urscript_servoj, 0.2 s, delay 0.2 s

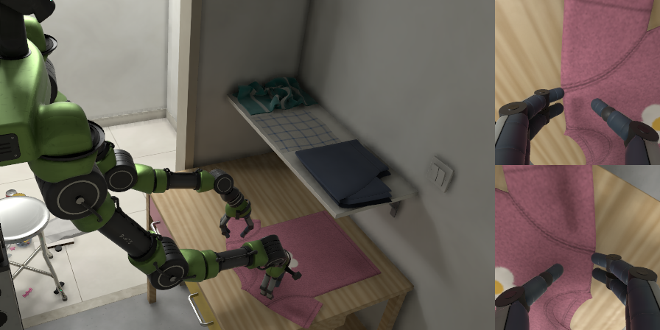R joints -3 27 54 24 -47 142, 677 -162 806, 0 0 -100, -87 -50 0, 37, tips 0 -28 145, 12 27 147, -12 27 147. L joints -8 27 53 21 -44 147, 677 115 807, 0 0 -100, 86 -50 0, 36, tips 0 27 146, 12 -26 147, -12 -26 147. Torso joints 700. Base. Camera -44 -1089 2104, 43 70 -58, 88 -46 10
servoj([-0.0465, 0.4636, 0.9470, 0.4129, -0.8118, 2.4709]) # right
rq_move(180) # right
set_thumb([0.000, -0.028, 0.145]) # right
set_index([0.012, 0.027, 0.147]) # right
set_middle([-0.012, 0.027, 0.147]) # right
servoj([-0.1315, 0.4794, 0.9232, 0.3619, -0.7737, 2.5660]) # left
rq_move(183) # left
set_thumb([0.000, 0.027, 0.146]) # left
set_index([0.012, -0.026, 0.147]) # left
set_middle([-0.012, -0.026, 0.147]) # left
set_torso([0.700])
set_base([0.000, 0.000, 0.0000])

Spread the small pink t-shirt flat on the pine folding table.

servoj([-0.0480, 0.4753, 0.9121, 0.4211, -0.7901, 2.4599]) # right
servoj([-0.1333, 0.4926, 0.8839, 0.3701, -0.7490, 2.5553]) # left
set_base([0.000, 0.000, 0.0006])
